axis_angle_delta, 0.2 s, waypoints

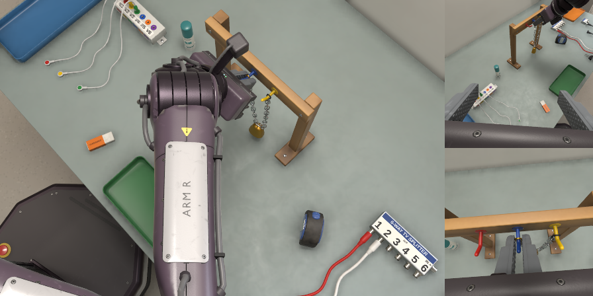R 528 -358 259, 61 -16 -78, -26 -97 0, 9. L 402 68 443, 35 -69 -63, -91 -42 -5, 110. Camera 232 -523 1005, 22 17 -96, 52 -85 -3

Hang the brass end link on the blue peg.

right position: 0.1 0.0 -0.1; gripper: 2.6
left position: 0.0 0.0 0.0; rotation: -0.58 -0.82 0.01 0.1
